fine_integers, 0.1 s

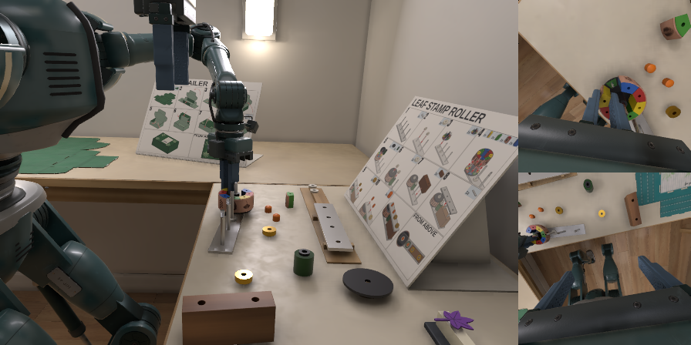R 317 -153 305, 0 0 -100, 0 -100 0, 110. L 384 143 51, 1 -1 -100, 62 -78 1, 17. Base. Camera 410 -676 328, 5 96 -28, 100 -4 3
31734,-15321,30484,31413,-8,-5,11000,38354,14267,5126,29564,10367,67,1722,0,0,0

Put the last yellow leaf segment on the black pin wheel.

31735,-15322,30484,31413,-8,-4,11000,38359,14267,5274,29566,10364,68,3222,-19,-11,1
